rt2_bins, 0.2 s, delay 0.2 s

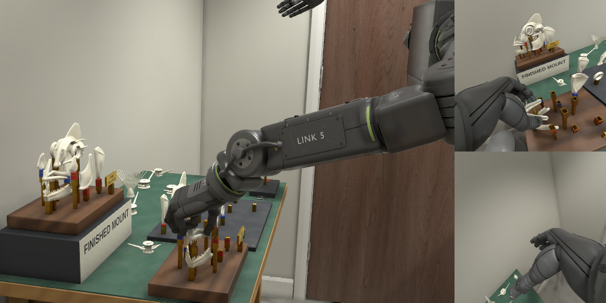R 427 -404 498, 72 45 -53, 47 -88 -11, 81, tips 13 -10 103, 18 89 104, 3 90 105, -11 90 102, -24 88 86. L 504 331 102, 7 -40 -91, -100 -9 -3, 27, tips 12 -17 105, 20 -57 106, 5 -56 105, -8 -34 50, -18 -34 45. Base. Camera 306 1133 424, 17 -96 -22, -98 -19 3

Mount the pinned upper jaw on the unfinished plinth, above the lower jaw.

0 128 128 128 128 128 128 0 128 128 128 128 128 128 128 128 128 128 128 128 128 128 128 128 128 125 128 128 128 217 128 128 128 128 128 128 128 128 128 128 128 128 128 128 128 128 128 128
